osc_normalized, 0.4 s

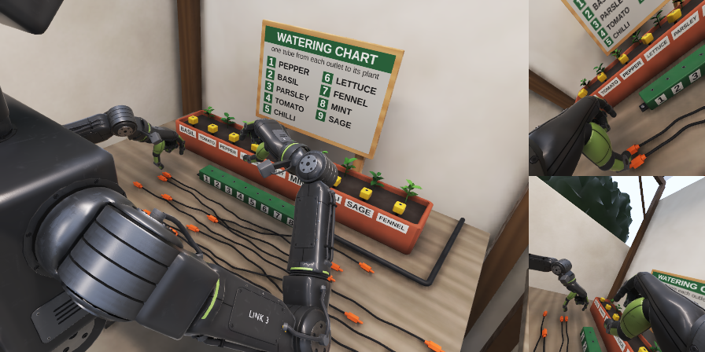R 495 -28 254, 13 76 -64, 36 57 74, 22, tips 15 18 124, 16 67 124, 6 43 73, -10 40 65, -21 39 59. L 537 287 66, 19 0 -98, -98 1 -19, 45, tips 14 -5 122, 15 -88 122, 6 -44 75, -10 -40 66, -21 -38 60. Base. Camera -97 -470 664, 70 45 -56, 58 -81 8

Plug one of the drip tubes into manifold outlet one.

[0.000, 0.000, 0.000, 0.000, 0.000, 0.000, 0.54, 0.000, -0.013, 0.006, -0.003, 0.037, 0.009, 0.000, 0.003, 0.008, 0.000, 0.000, 0.000, 0.000, 0.000, 0.000, 0.000, 0.002, -0.009, 0.000, 0.000, 0.000, 0.05, 0.000, 0.000, 0.000, 0.000, 0.000, 0.000, 0.000, 0.000, 0.000, 0.000, 0.000, 0.000, -0.001, -0.007, 0.000, 0.000, 0.000, 0.000]
